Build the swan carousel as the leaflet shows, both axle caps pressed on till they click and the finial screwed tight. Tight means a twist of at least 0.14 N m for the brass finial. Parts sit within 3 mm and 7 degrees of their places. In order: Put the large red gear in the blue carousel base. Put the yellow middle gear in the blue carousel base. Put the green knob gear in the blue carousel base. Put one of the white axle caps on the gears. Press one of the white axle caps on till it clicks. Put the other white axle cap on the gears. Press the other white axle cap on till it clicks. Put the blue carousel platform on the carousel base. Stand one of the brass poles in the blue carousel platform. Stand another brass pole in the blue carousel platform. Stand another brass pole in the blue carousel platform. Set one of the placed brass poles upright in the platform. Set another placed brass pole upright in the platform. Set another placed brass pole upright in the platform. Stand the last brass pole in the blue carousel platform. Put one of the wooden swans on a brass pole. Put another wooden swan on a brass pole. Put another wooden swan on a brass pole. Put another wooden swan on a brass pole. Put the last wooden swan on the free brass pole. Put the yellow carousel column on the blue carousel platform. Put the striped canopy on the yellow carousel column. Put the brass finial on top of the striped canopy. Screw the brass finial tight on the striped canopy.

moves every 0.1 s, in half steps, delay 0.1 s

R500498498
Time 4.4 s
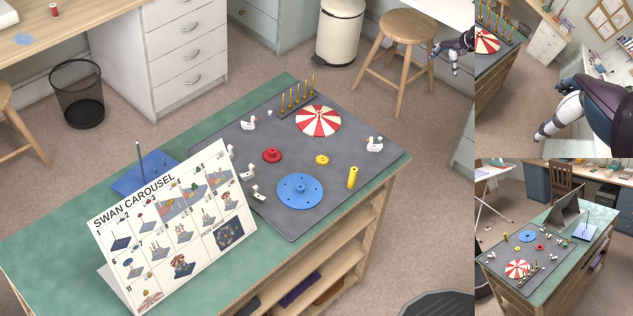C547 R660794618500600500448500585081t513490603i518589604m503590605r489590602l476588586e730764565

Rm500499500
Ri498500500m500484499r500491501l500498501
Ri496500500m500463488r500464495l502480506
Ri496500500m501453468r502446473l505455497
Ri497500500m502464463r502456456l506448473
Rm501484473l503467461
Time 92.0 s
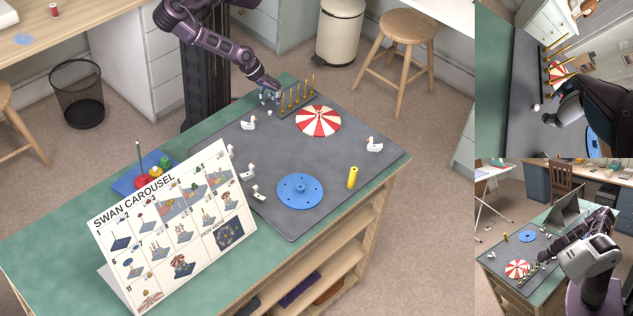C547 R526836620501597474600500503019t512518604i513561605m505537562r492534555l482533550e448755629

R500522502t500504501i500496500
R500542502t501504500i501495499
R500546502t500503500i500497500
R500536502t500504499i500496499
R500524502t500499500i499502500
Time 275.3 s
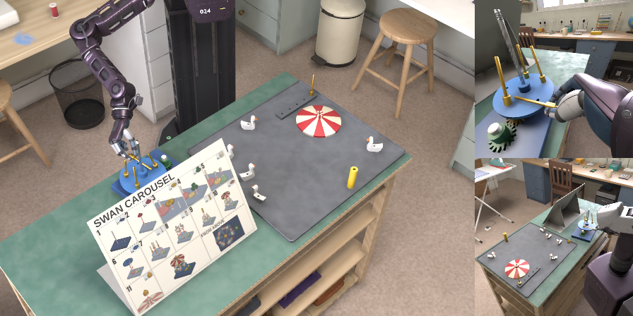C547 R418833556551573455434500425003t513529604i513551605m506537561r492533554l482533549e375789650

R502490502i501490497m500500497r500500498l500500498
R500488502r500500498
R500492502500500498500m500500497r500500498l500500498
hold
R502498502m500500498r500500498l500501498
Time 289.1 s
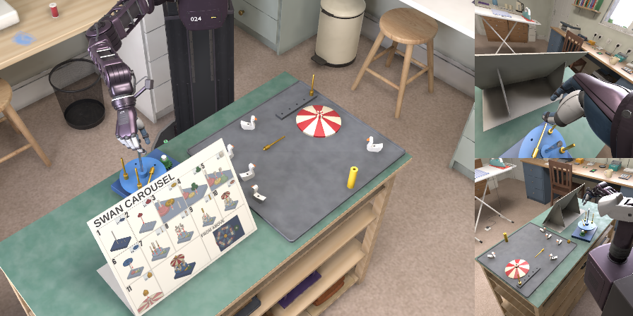C547 R438790527539592494486499401015t512520604i513558605m505537562r491534555l482533550e398767615

R609488550504476530500
R608502553502474532500
R603510552500474533500e547476489
R600518552498474531500e545468491
R596524553496474531500e549464493
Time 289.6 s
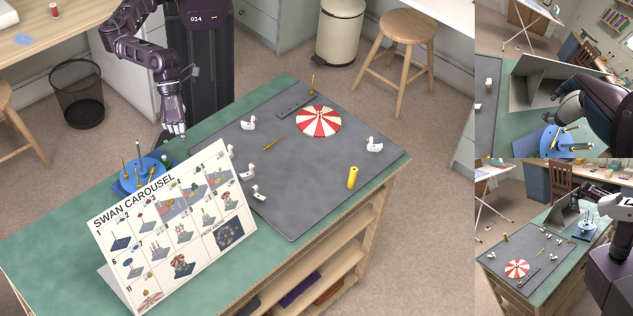C547 R464790539514599501507500400015t512520604i513558605m505537562r491534555l482533550e409761611

R591530552496474531500e552466496
R587534553494474532500e556478495
R585538553493474530500e560482497
R583542553491474530500e565482500
R584546555490474530500
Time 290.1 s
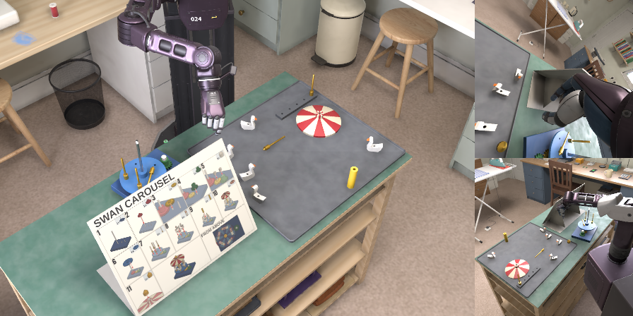C547 R485798552487599496529500404015t512520604i513558605m505537562r491534555l482533550e422754610

R582548556489474529500
R582556558487474529500
R580560558485474529500
R581564560485474527500
R581568560484476525500e580552513
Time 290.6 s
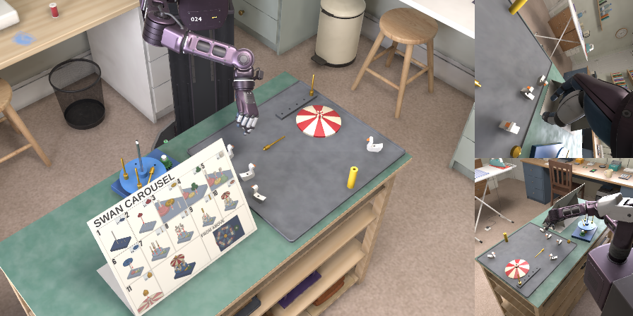C547 R504812565465591479550500414015t512520604i513558605m505537562r491534555l482533550e441755611

R578572558484478523500e572584515
R574576559485478519500
R565576555487482517500e560588527
R558574550488486512500e555586532
R537564532e538576527
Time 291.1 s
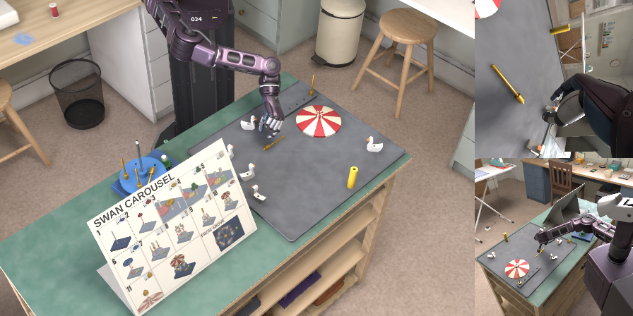C547 R522830578455581462565500424015t512520604i513558605m505537562r491534555l482533550e460772615

R515550513496496503500e516554517
R501528504e503534507
Re500514502
hold
hold
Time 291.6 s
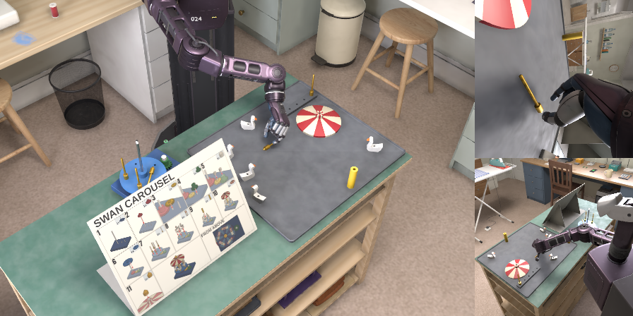C547 R525839581454579459567500426015t512520604i513558605m505537562r491534555l482533550e464784620

hold
hold
R498500500
R496500501
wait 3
R499512496498500500500t500501500
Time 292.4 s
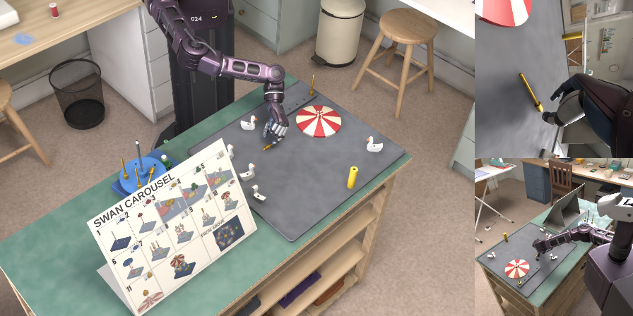C547 R525839581454579459567500426015t512520604i513558605m505537562r491534555l482533550e464784619

R497524493496500503500t500506499i500495499m500500499r500500499l501500499
R493530493t500501500i499500500m500499500r500500501l501500500
R493526495t500504499i500496499m500500499r501500500l500500499e495524505
R493520497t500498500i500501500m500500501r500500501l500500501e493526503
R496516499e493520503
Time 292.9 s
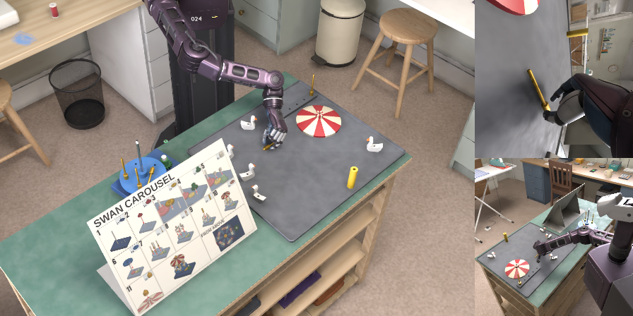C547 R523844579453578458567500426010t513524604i513556605m505536562r492534555l482533550e464788620

Rt500498501e496510503
hold
Rl500500499
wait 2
Rt500506500i499497501
hold
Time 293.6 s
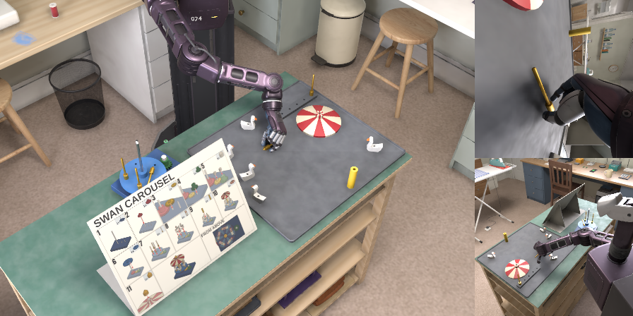C547 R523846579453578458567500426013t512522605i513557605m505536563r491534556l482533550e463790621

Rt500506500i500496500
Rt500506500i501493500
Rt500505500i501493500
Ri500497500
Rt501505498i501495498m500500499r500500499
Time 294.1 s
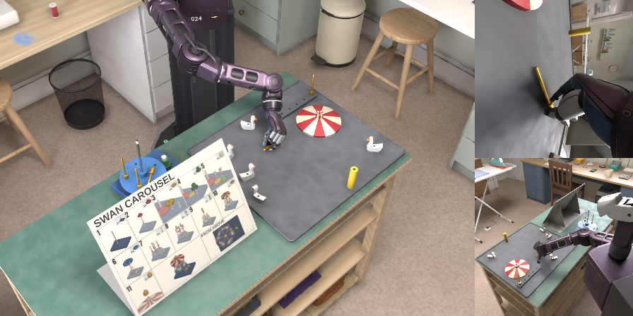C547 R523846579453578458567500426003t512529605i513552607m505537563r491534556l482533550e463790621

Rt501510496i502490496m500500497r500500497l501501498
Rt501511496i502489496
Rt501512496i502488496m500500497
R500498502m500500497r500500498l500500498
R500492502r500500498
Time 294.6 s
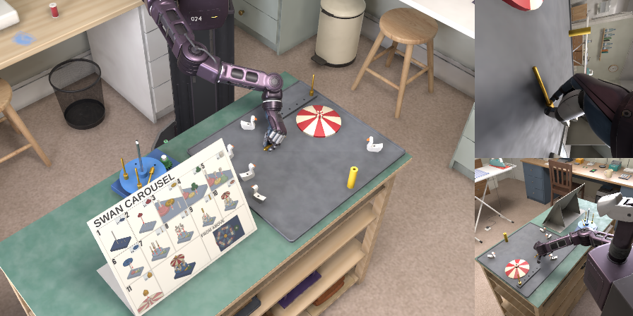C547 R523846579453578458567500426002t513530604i513551606m505537559r492534553l482534548e463790621

R500482502m500500497r500500498l500500498
R500468502
R500468502m500500497r500500498l500501498
hold
hold
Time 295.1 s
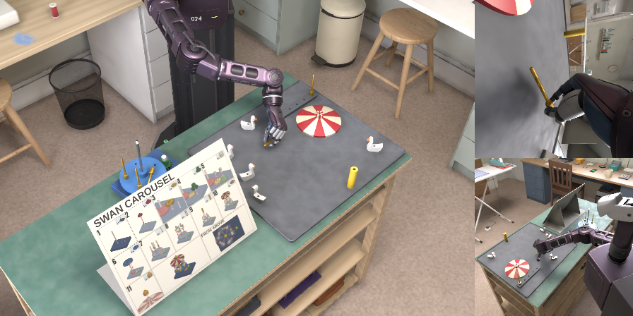C547 R523841579453578458567500426002t513530604i514551606m505537555r492534550l482534545e463788620

Rm500501498r500501498l500501498
hold
R496496501
R480482500504502497500t501510497i501490497r500501499e476472482
R459468498507506493500e459448469
R434454496513514483500e435434459
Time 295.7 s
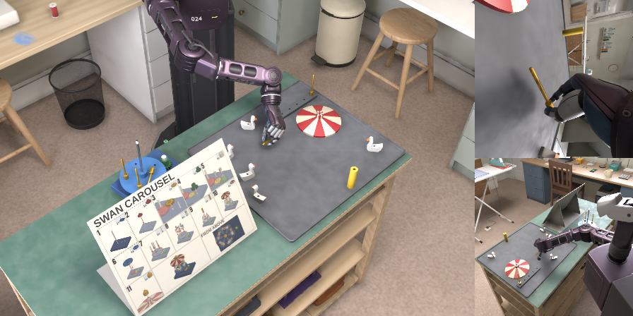C547 R521839578454579459566500425002t513530605i513551606m505538553r492535548l482535543e461786618

R420448495518518476500t501509497i501491497e415424459
R415450494521520474500e404424465
R417458493521522474500
R423464490521522472500m500500501l500500501
R426468488521522470500
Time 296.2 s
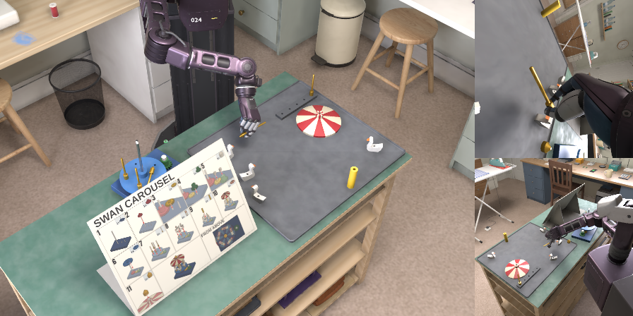C547 R502828577466592478554500416002t513529604i513551606m505538553r492536547l482535543e441770610

R428472487519522470500
R430476487517522470500
R432480484515520471500
R432482484514520469500
R434484484512520467500
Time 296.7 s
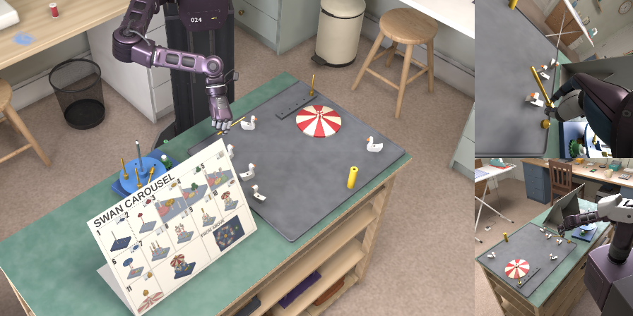C547 R485823574490599496538500408002t513529604i513551606m506538554r492536547l481535544e417768610

R434486484512522467500
R435488482512522467500e422488527
R435488482510520468500
R435490482508520468500
R435494482508520468500
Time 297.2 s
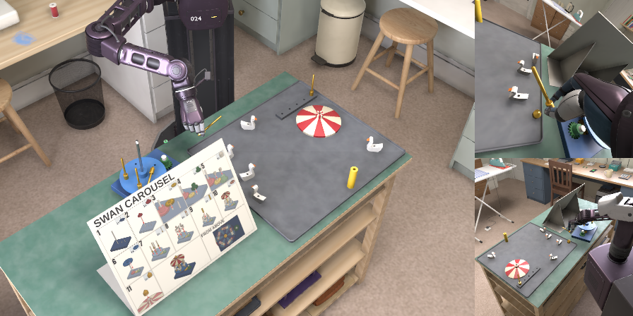C547 R469819569518598505521501402002t513529604i513551606m506538554r492536547l481535544e396768616

R435494480506520466500
R435494478504520467500
R433496478503520465500
R433498478503520465500
R432498476502520467500
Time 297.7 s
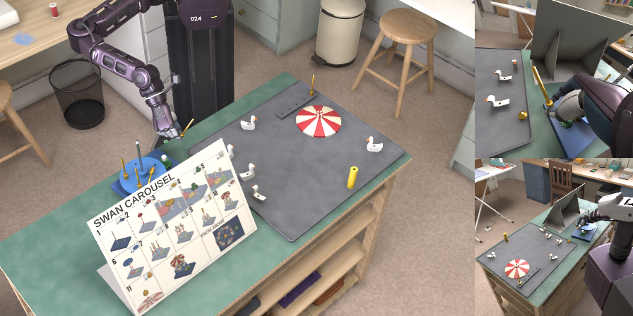C547 R453818563547588504505503400002t513530604i513551606m506538554r492536547l481535544e380772626

R430502475500522467500
R428504473500520465500
R425508471498520466500
R421510470496520466500
R421516468496520468500
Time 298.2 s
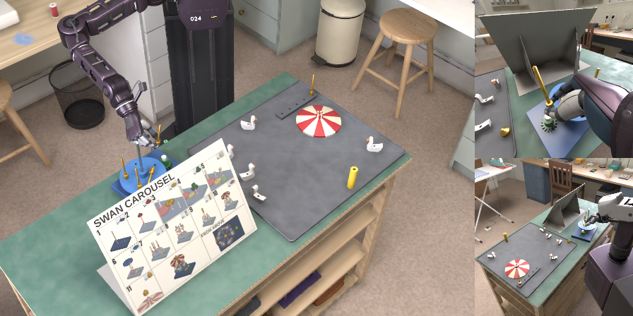C547 R436819556571571494488504401002t513530604i513551606m506538554r492536547l481535544e370776635

R425522468497516472500
R437530469496512480500
R460534481498508488500t501508498r500500501
R482532493
R496520499
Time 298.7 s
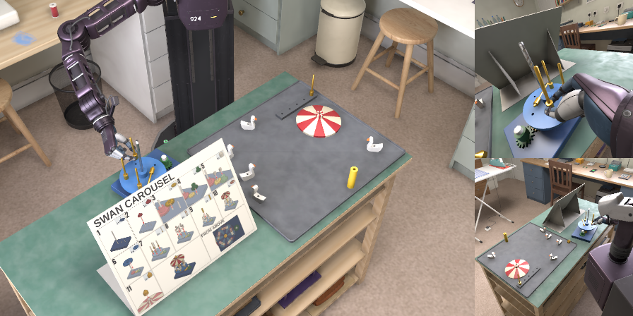C547 R421825549581556485478505403003t513529605i513551606m506538554r492536548l481535544e368783640

hold
hold
hold
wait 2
R505496503
R507496503
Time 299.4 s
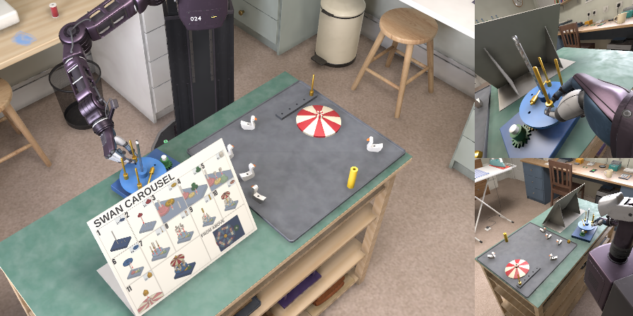C547 R420827549581556484478505403003t513529605i513551605m506538554r492536548l481535544e369786640

hold
hold
hold
R500504502501500504500
R498508500503500507500
R500508500
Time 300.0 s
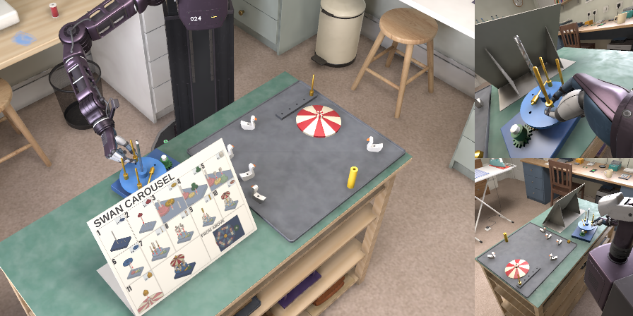C547 R421827549581557485478505403003t513529605i513551605m506538554r492536548l481535544e369785639

R502504502501500504500
hold
hold
hold
R500500502
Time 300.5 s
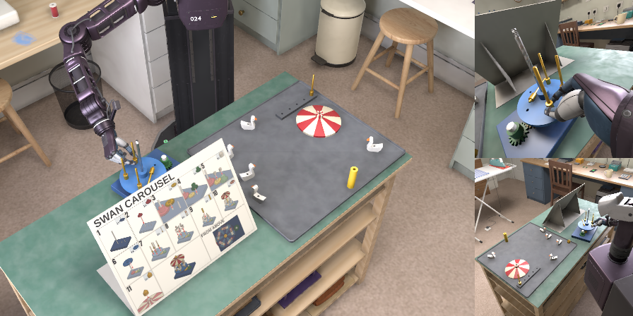C547 R421829549579560485478505403003t513529605i513551605m506538554r492536548l481535544e369785639

R500502502
R502506502
R502506502
R502504502
hold
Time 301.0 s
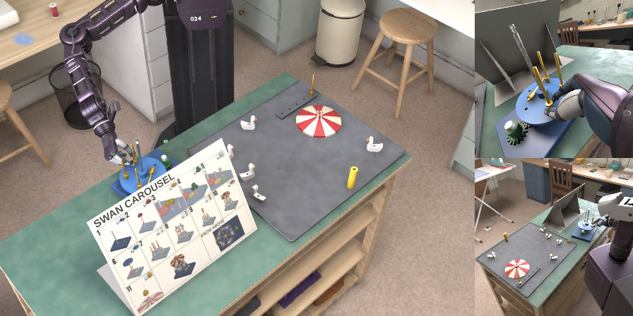C547 R420830548579560485478505403003t513529605i513551605m506538554r492536548l481535544e370785639

hold
hold
R502500502
R502502502
R502504502
hold
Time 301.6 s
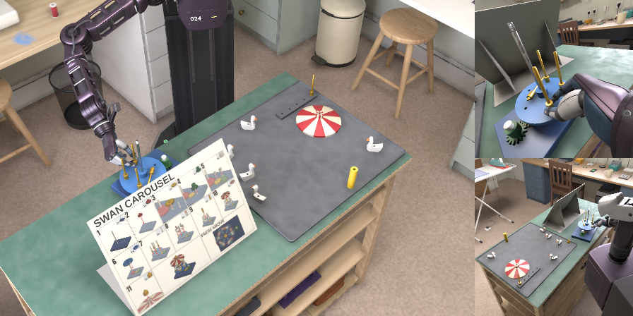C547 R420831548579560485478505403003t513529605i513551605m506538554r492536548l481535544e370786639

R502502502
hold
hold
hold
hold
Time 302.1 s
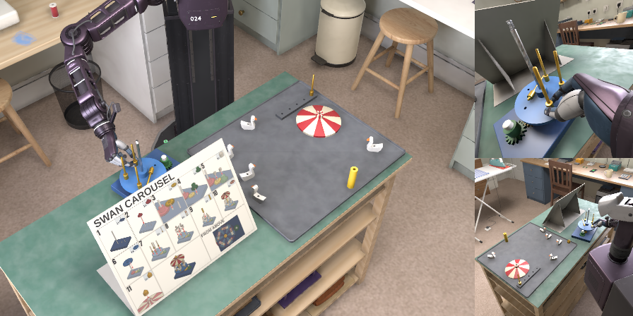C547 R420832548579560485478505403003t513529605i513551605m506538554r492536548l481535544e370786639

hold
hold
hold
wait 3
R502498502
R502496502
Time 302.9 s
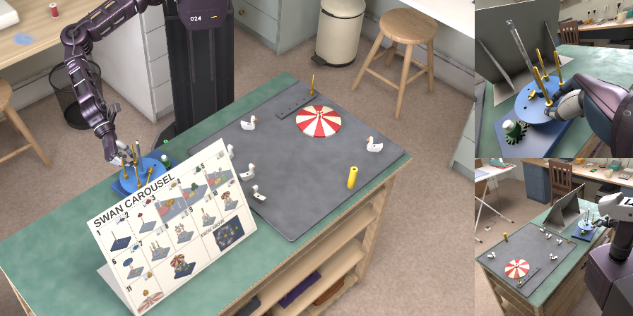C547 R420832548579560485478505403003t513529605i513551605m506538554r492536548l481535544e370786639

hold
hold
hold
hold
hold
